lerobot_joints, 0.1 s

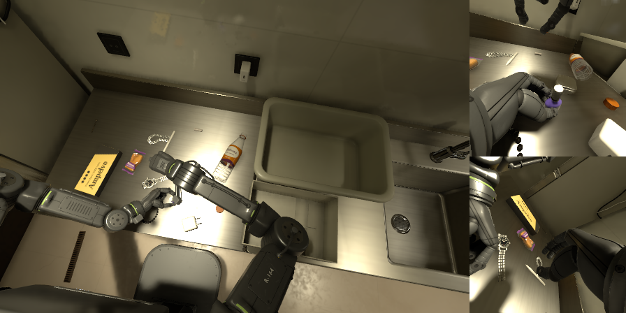R joints 51 34 -74 110 48 -40 -10, 473 38 936, 35 18 -92, 15 96 25, 24, tips 13 21 104, 20 58 105, 5 57 106, -8 34 55, -18 33 50. L joints 59 37 -124 111 140 48 -3, 385 2 818, 8 -81 -59, -100 -10 0, 14, tips 12 -25 105, 20 -51 106, 6 -52 105, -9 -36 47, -18 -35 43. Torso joints 777. Base. Camera 248 -212 1666, 38 2 -92, 16 -99 5
{"right_j1.pos": 51.2, "right_j2.pos": 33.7, "right_j3.pos": -73.9, "right_j4.pos": 110.3, "right_j5.pos": 47.8, "right_j6.pos": -40.2, "right_j7.pos": -10.2, "right_grip.pos": 30, "right_thumb_x.pos": 12.9, "right_thumb_y.pos": 20.6, "right_thumb_z.pos": 104.1, "right_index_x.pos": 19.7, "right_index_y.pos": 57.7, "right_index_z.pos": 105.3, "right_middle_x.pos": 5.2, "right_middle_y.pos": 57.5, "right_middle_z.pos": 105.7, "right_ring_x.pos": -8.1, "right_ring_y.pos": 33.7, "right_ring_z.pos": 55.2, "right_little_x.pos": -18.1, "right_little_y.pos": 32.5, "right_little_z.pos": 49.9, "left_j1.pos": 59.1, "left_j2.pos": 36.8, "left_j3.pos": -124.1, "left_j4.pos": 110.8, "left_j5.pos": 139.5, "left_j6.pos": 48.4, "left_j7.pos": -3.0, "left_grip.pos": 17, "left_thumb_x.pos": 12.4, "left_thumb_y.pos": -25.0, "left_thumb_z.pos": 104.5, "left_index_x.pos": 20.2, "left_index_y.pos": -51.0, "left_index_z.pos": 105.8, "left_middle_x.pos": 6.1, "left_middle_y.pos": -52.2, "left_middle_z.pos": 105.3, "left_ring_x.pos": -8.6, "left_ring_y.pos": -36.1, "left_ring_z.pos": 46.8, "left_little_x.pos": -18.2, "left_little_y.pos": -34.9, "left_little_z.pos": 43.0, "t1.pos": 777.2, "forward.pos": 0.0, "left.pos": 0.0, "turn_left.pos": 0.0}

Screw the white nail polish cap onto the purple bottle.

{"right_j1.pos": 55.1, "right_j2.pos": 35.2, "right_j3.pos": -76.7, "right_j4.pos": 110.9, "right_j5.pos": 68.0, "right_j6.pos": -51.0, "right_j7.pos": -23.1, "right_grip.pos": 30, "right_thumb_x.pos": 12.7, "right_thumb_y.pos": 20.2, "right_thumb_z.pos": 104.5, "right_index_x.pos": 20.5, "right_index_y.pos": 57.5, "right_index_z.pos": 105.5, "right_middle_x.pos": 5.2, "right_middle_y.pos": 57.5, "right_middle_z.pos": 105.7, "right_ring_x.pos": -8.1, "right_ring_y.pos": 33.7, "right_ring_z.pos": 55.2, "right_little_x.pos": -17.6, "right_little_y.pos": 32.5, "right_little_z.pos": 49.4, "left_j1.pos": 59.1, "left_j2.pos": 36.8, "left_j3.pos": -124.1, "left_j4.pos": 110.9, "left_j5.pos": 139.6, "left_j6.pos": 48.5, "left_j7.pos": -3.1, "left_grip.pos": 0, "left_thumb_x.pos": 15.2, "left_thumb_y.pos": -45.7, "left_thumb_z.pos": 96.8, "left_index_x.pos": 17.3, "left_index_y.pos": -39.0, "left_index_z.pos": 101.8, "left_middle_x.pos": 4.9, "left_middle_y.pos": -44.4, "left_middle_z.pos": 102.4, "left_ring_x.pos": -8.8, "left_ring_y.pos": -35.5, "left_ring_z.pos": 47.2, "left_little_x.pos": -17.9, "left_little_y.pos": -34.9, "left_little_z.pos": 43.1, "t1.pos": 776.8, "forward.pos": 0.0, "left.pos": 0.1, "turn_left.pos": 0.0}
